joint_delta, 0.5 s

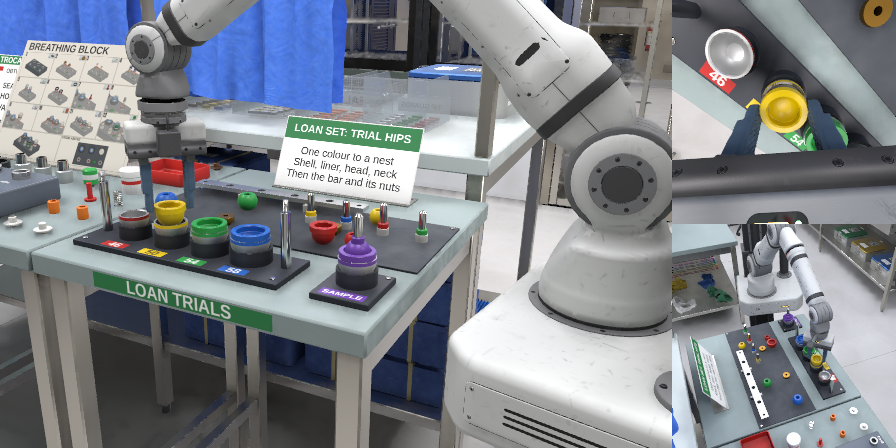R joints -14 40 84 0 56 45, 653 153 74, 0 0 -100, -51 -86 0, 47. Torso joints 421. Camera -105 752 359, 57 -76 -32, -80 -60 2

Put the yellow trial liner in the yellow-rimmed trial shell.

R499511508500481501494
